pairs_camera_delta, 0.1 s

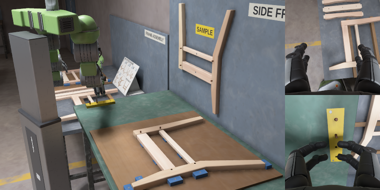R -292 7 2125, 4 93 38, -35 -34 87, 23, tips 18 -20 131, 18 19 131, -18 19 131, -18 -20 130. L -652 -187 2355, -9 66 75, 97 -11 22, 126, tips 18 74 147, 18 -74 147, -18 -74 147, -18 74 147. Base. Camera 1646, -3 -93 -36

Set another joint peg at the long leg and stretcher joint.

R: position x=-8 y=+10 z=+17 rotation rx=-1.1 ry=-1.0 rz=+0.1 grip=-1 thumb thumb_x=+0 thumb_y=+1 thumb_z=+0 index index_x=+0 index_y=+0 index_z=+0 middle middle_x=+0 middle_y=+0 middle_z=+0 ring ring_x=+0 ring_y=+0 ring_z=+0 | L: position x=+0 y=+0 z=-1 | base forward=+0 left=+0 turn_left=+0.0
